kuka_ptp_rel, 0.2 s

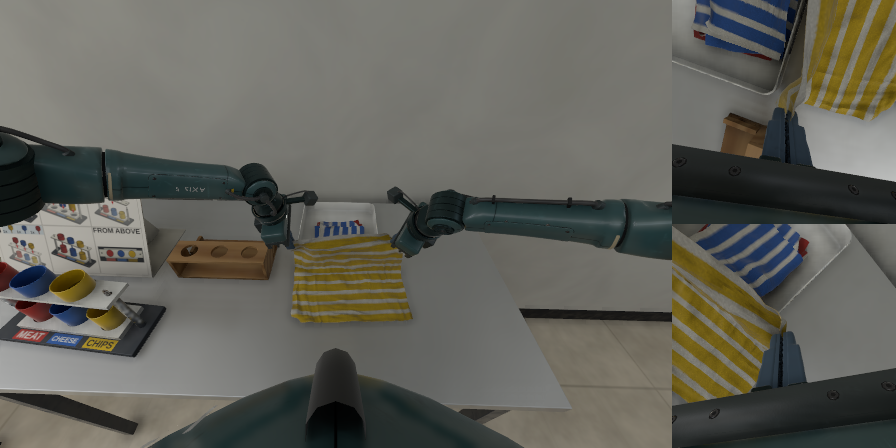R joints 84 44 -104 102 55 -50 -166, 546 -152 124, 49 19 -85, 77 -54 33, 2. L joints 96 29 -117 88 -90 52 -27, 538 114 121, 20 -14 -97, -98 -6 -20, 2. Torso joints 499. Base. Head 0 43. Camera 112 0 583, 73 0 -68, 0 -100 0

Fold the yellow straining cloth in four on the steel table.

R: PTP_REL {A1 -0.31, A2 2.05, A3 -0.72, A4 3.30, A5 -2.24, A6 0.39, A7 0.00}
R: GRIP(0.0)
L: PTP_REL {A1 2.06, A2 0.66, A3 -3.04, A4 5.57, A5 -4.96, A6 -2.43, A7 6.73}
L: GRIP(0.0)
